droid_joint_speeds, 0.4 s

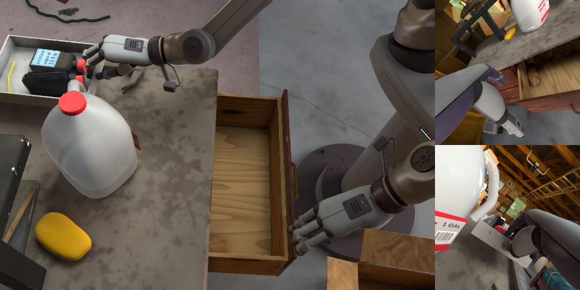R joints 7 68 58 -144 36 133, 865 -319 323, 57 -26 -78, 71 -32 62, 1, tips 17 50 135, 24 69 138, 6 67 137, -11 28 71. L joints 2 28 124 -132 16 115, 551 198 317, 0 0 -100, -100 7 0, 106, tips 17 12 136, 28 -115 137, 5 -116 138, -18 -116 134. Camera 875 321 1054, -24 -43 -87, -92 39 6

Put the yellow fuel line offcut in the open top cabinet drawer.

[-0.02, -0.45, 1.01, -0.30, 0.48, 0.42, 1.00, -0.001, -0.002, 0.002, 0.000, -0.003, -0.004, 0.000, 0.000, 0.000, 0.000, 0.000, 0.000, 0.00, 0.00, 0.00, 0.00, 0.00, 0.00, 0.00, 0.000, 0.000, 0.000, 0.000, 0.000, 0.000, 0.000, 0.000, 0.000, 0.000, 0.000, 0.000]
